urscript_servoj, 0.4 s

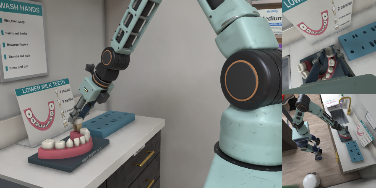R joints 39 32 20 117 -1 -7 -14, 609 -193 967, 64 -10 -76, -18 -98 -1, 33. Torso joints 388. Base. Camera 47 504 1232, 40 -89 -21, -91 -41 -1
servoj([0.6799, 0.5622, 0.3474, 2.0348, -0.0220, -0.1155, -0.2422])
rq_move(195)
set_torso([0.388])
set_base([0.000, 0.000, 0.0000])

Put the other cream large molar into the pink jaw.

servoj([0.6693, 0.5782, 0.3329, 2.0419, -0.0172, -0.1413, -0.2421])
rq_move(211)
set_base([0.000, 0.000, 0.0001])
